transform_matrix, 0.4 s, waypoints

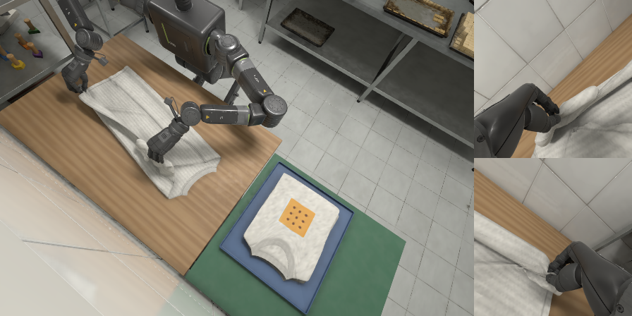R 503 -223 57, 18 -2 -98, 98 -10 18, 0, tips 14 37 125, 20 50 126, 4 50 125, -12 47 122, -28 49 109. L 551 249 99, 29 -8 -95, -92 26 -30, 0, tips 16 -38 125, 23 -51 126, 6 -50 125, -13 -47 122, -28 -49 110. Base. Camera 751 639 945, -40 -14 -91, -55 82 11
right matrix: 0.103 0.978 0.183 0.503 0.995 -0.100 -0.022 -0.223 -0.003 0.184 -0.983 0.057; gripper: 0.000; thumb: 0.014 0.037 0.125; index: 0.020 0.050 0.126; middle: 0.004 0.050 0.125; ring: -0.012 0.047 0.122; little: -0.028 0.049 0.109
left matrix: -0.271 -0.917 0.294 0.551 -0.963 0.259 -0.081 0.249 -0.002 -0.305 -0.953 0.099; gripper: 0.000; thumb: 0.016 -0.038 0.125; index: 0.023 -0.051 0.126; middle: 0.006 -0.050 0.125; ring: -0.013 -0.047 0.122; little: -0.028 -0.049 0.110
base: 0.000 0.000 0.000

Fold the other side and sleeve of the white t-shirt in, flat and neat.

right matrix: -0.029 0.974 0.224 0.487 1.000 0.029 0.005 -0.223 -0.001 0.224 -0.975 0.042; thumb: 0.017 0.059 0.116; index: 0.019 0.037 0.120; middle: 0.004 0.046 0.123; ring: -0.012 0.048 0.122; little: -0.028 0.050 0.109
left matrix: -0.310 -0.895 0.321 0.523 -0.951 0.293 -0.101 0.255 -0.004 -0.336 -0.942 0.074; thumb: 0.019 -0.072 0.108; index: 0.018 -0.029 0.116; middle: 0.005 -0.040 0.120
